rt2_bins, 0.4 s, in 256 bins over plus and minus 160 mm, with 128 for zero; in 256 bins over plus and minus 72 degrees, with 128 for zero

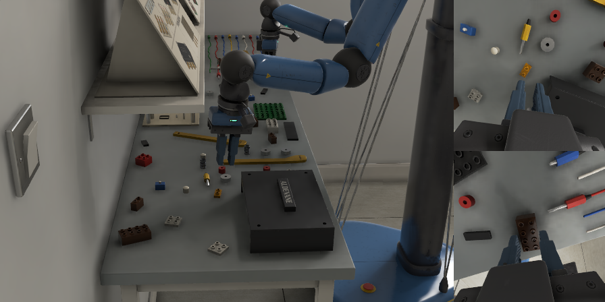R 362 -382 825, 0 0 -100, -18 -98 0, 32. L 542 429 874, 12 0 -99, -98 -19 -12, 16. Base. Camera 576 1743 1505, -3 -91 -42, -100 3 -1

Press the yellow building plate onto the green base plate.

0 128 128 128 128 128 128 168 139 138 89 128 139 98 212 128 128 128
